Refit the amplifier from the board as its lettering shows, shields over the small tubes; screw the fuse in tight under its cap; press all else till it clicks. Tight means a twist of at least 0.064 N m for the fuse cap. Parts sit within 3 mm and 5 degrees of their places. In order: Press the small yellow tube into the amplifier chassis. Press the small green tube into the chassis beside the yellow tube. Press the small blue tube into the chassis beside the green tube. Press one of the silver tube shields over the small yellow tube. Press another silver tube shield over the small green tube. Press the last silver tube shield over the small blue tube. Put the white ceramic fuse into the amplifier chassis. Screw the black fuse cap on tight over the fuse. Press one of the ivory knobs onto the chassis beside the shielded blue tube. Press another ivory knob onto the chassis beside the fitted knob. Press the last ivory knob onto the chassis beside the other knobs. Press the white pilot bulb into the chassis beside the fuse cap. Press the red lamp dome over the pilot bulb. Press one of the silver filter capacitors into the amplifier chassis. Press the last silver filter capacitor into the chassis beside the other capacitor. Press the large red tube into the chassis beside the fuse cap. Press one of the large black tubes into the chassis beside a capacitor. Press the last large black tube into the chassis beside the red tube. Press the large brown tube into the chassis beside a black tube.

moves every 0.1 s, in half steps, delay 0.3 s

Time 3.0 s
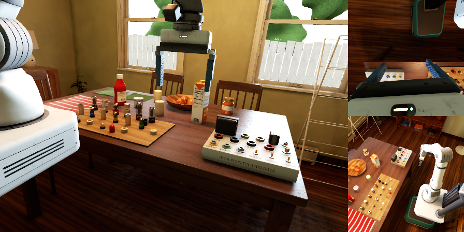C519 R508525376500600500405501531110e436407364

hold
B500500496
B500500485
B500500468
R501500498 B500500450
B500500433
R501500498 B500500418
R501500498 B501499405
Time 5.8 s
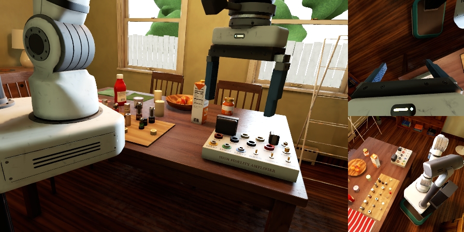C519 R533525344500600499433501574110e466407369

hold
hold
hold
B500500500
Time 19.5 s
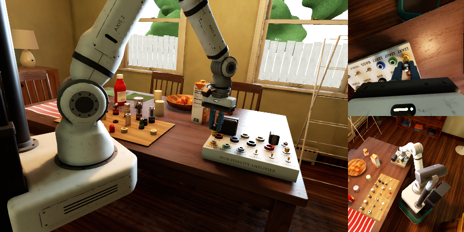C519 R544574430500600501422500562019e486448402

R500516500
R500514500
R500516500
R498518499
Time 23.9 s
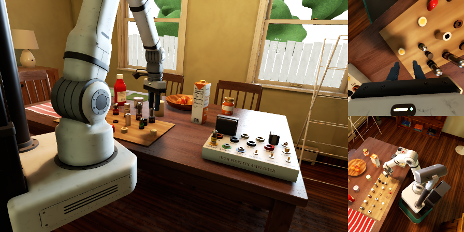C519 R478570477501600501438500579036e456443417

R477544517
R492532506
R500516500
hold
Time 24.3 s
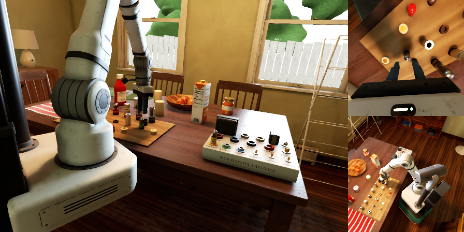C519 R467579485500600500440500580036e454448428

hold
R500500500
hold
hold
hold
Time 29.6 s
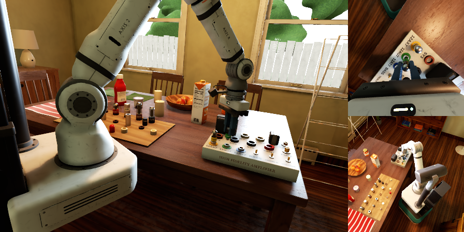C519 R556574425500600500463500593019e493451401

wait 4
R500506500
R500514500499500498500
R500518500
R499518502
R500516500
R500514500
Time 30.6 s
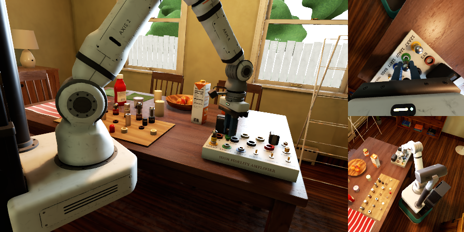C519 R556576425501600500463501593019e494452401

R500514500
R498516499
R500516500
R500520500
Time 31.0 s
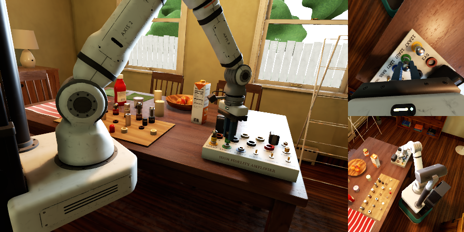C519 R556579425501600500463501593019e496453402

R500522500
R498522499
hold
hold
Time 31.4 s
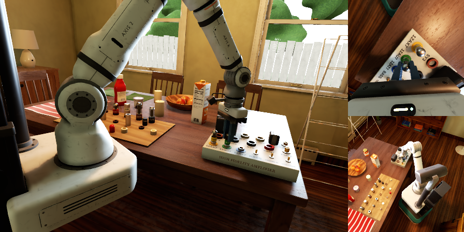C519 R556580425501600500463501593019e497454402

R498510499
R498498499
R498496499
hold
hold
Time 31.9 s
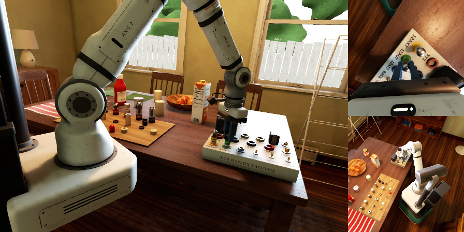C519 R556580425501600500463501593019e496453402

hold
hold
R498498499
R498500499499500502512
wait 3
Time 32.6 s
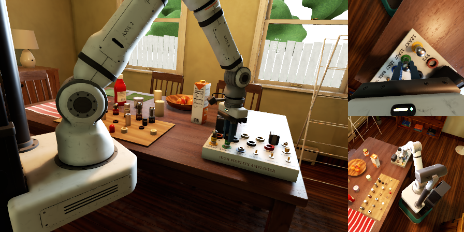C519 R556580425501600500463500593019e496453402

hold
hold
R500486500
R500470500
R500456500
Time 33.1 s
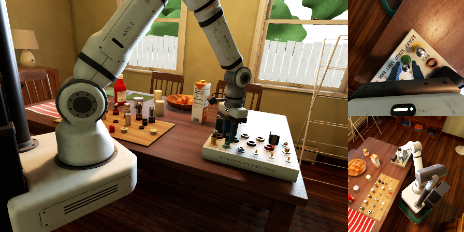C519 R556580425501600500463500593031e496453402

R495454503500500500505
R468464519
R437478535
R414488546
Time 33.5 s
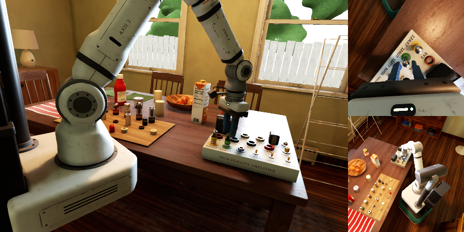C519 R556572426501600500463500593031e492450401

R404492550
R402496553
R401496555
R403498553
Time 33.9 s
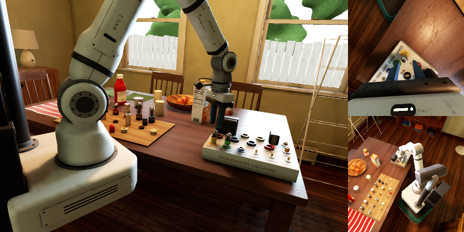C519 R539569435501600500463501593036e481445402

R403498553
R401498555
R401498555
R401500555
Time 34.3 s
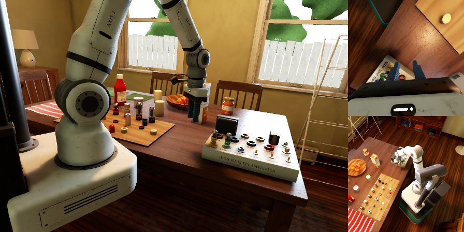C519 R519568446501600500463501593036e470442404

R401500555
R401500555
R403498555
R403500555
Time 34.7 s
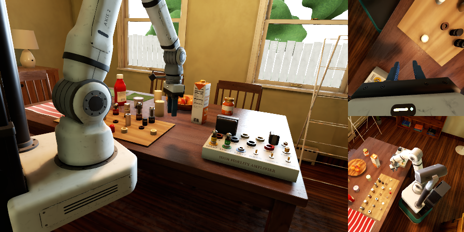C519 R497568458501600500463501593036e461441407

R401500555
R401500555
R403500555
R403500555
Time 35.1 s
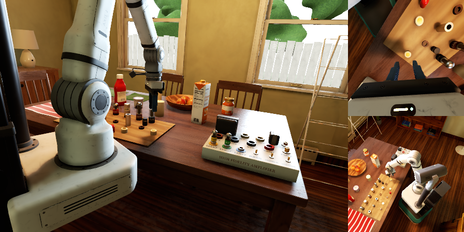C519 R476568470501600500463501593036e454441411

R400500557
R400502557499500502500
R400504557
R403504555
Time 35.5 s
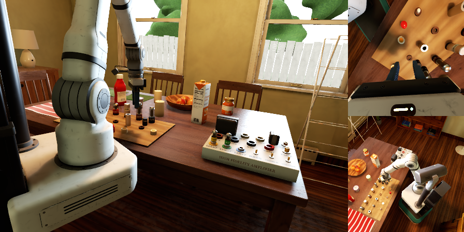C519 R456568481501600500463501593036e447443417

R401504555
R400506557
R400508557
R403510555
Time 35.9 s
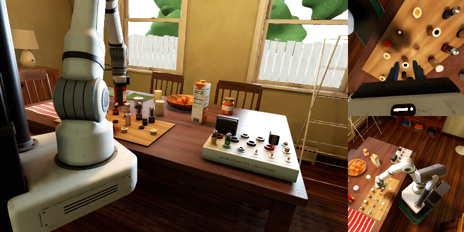C519 R435569493501600499463501593036e439446426

R403512555
R403516555
R406522552
R421530543
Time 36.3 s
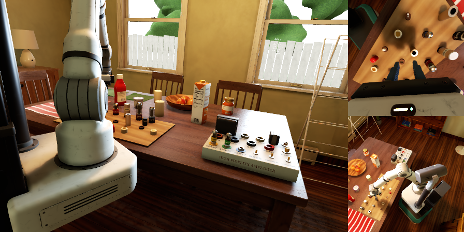C519 R414571505501600499463501593036e430453436

R440538534
R468538519
R490532508
R499518502
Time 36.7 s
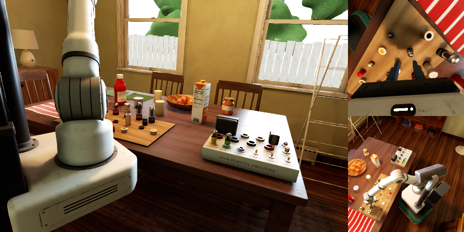C519 R397577515501600499463501593036e421462445

hold
hold
hold
hold
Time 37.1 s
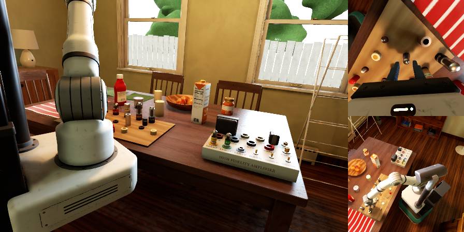C519 R395581516500600500463500593036e419465447

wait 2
R500510500
R499520502
R499534502
R499538502
R502534501
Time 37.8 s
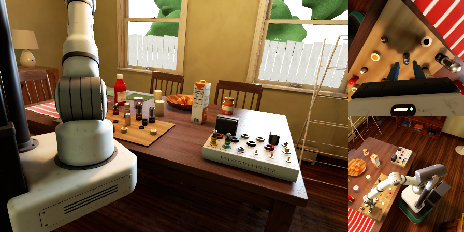C519 R395583516500600500463500593036e419466448

R500522500
R501510498
hold
hold
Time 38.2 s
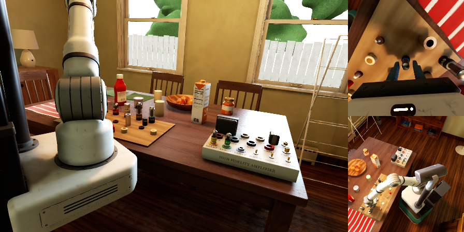C519 R395590516500600500463500593036e418469451

R500500500500500500464
hold
hold
hold
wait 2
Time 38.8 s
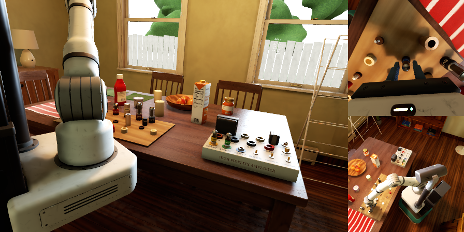C519 R395591516500600500463500593032e418469451

hold
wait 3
R500480500
R502458499
R510430494
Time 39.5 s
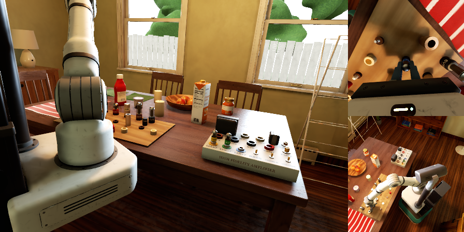C519 R395591516500600500463500593019e418469451

R520414489
R541410478
R562420467
R579438457
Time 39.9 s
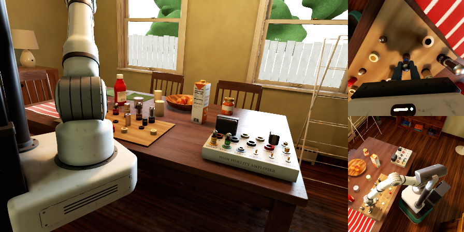C519 R397580515500600500463500593019e421462445

R589456451
R594472448
R598484447
R599492445
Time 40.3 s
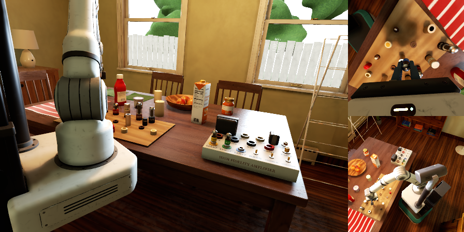C519 R411565507500600500463500593019e431451432

R599496445500500500500
R601500446
R601500446
R599500445
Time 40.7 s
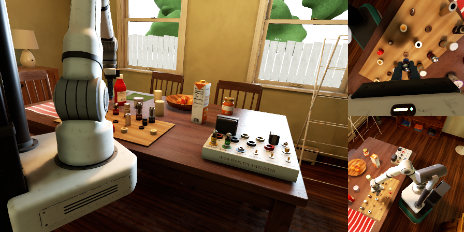C519 R431561496500600500463500593019e440444422

R599500445
R600500448
R600500448
R601500446
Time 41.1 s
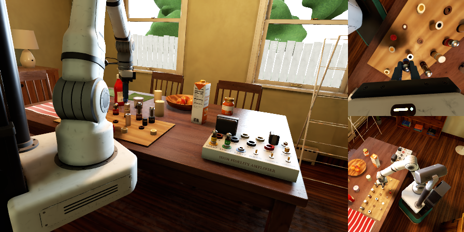C519 R453561484499600500463499593019e447441413

R601500446
R601500446
R601500446
R601500446
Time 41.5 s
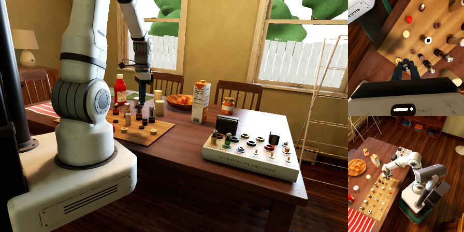C519 R474561472499600500463500593019e453439407

R600502448
R600502448
R603500446
R603500446501500498500
